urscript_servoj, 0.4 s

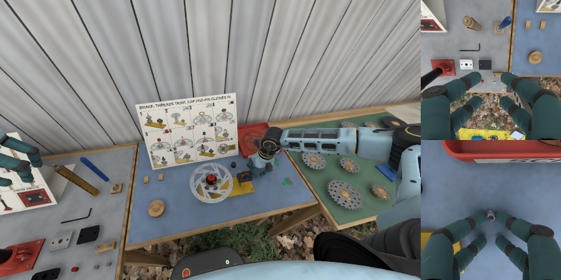R joints 84 64 -115 107 -103 62 -43, 414 -296 779, 0 0 -100, 0 -100 0, 11, tips 18 -14 131, 19 14 131, -19 14 131, -19 -14 131. L joints 148 81 -124 117 -72 107 -53, 369 352 1098, 0 0 -100, 0 -100 0, 24, tips 19 20 131, 19 -20 131, -19 -20 131, -19 20 131. Torso joints 687. Base. Camera 129 -16 1384, 64 -14 -75, -21 -98 0
servoj([1.4640, 1.1206, -2.0063, 1.8716, -1.7930, 1.0796, -0.7534]) # right
rq_move(229) # right
set_thumb([0.018, -0.014, 0.131]) # right
set_index([0.019, 0.014, 0.131]) # right
set_middle([-0.019, 0.014, 0.131]) # right
set_ring([-0.019, -0.014, 0.131]) # right
servoj([2.5774, 1.4072, -2.1635, 2.0503, -1.2500, 1.8604, -0.9273]) # left
rq_move(201) # left
set_thumb([0.019, 0.020, 0.131]) # left
set_index([0.019, -0.020, 0.131]) # left
set_middle([-0.019, -0.020, 0.131]) # left
set_ring([-0.019, 0.020, 0.131]) # left
set_torso([0.687])
set_base([0.000, 0.000, 0.0000])

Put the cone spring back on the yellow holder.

servoj([1.4625, 1.1180, -2.0069, 1.8670, -1.7912, 1.0797, -0.7554]) # right
rq_move(255) # right
set_thumb([0.018, -0.011, 0.131]) # right
set_index([0.019, 0.011, 0.131]) # right
set_middle([-0.019, 0.008, 0.131]) # right
set_ring([-0.019, -0.006, 0.131]) # right
servoj([2.5768, 1.4049, -2.1637, 2.0489, -1.2492, 1.8594, -0.9272]) # left
set_index([0.019, -0.020, 0.132]) # left
set_middle([-0.019, -0.020, 0.132]) # left
set_base([0.000, 0.000, -0.0002])
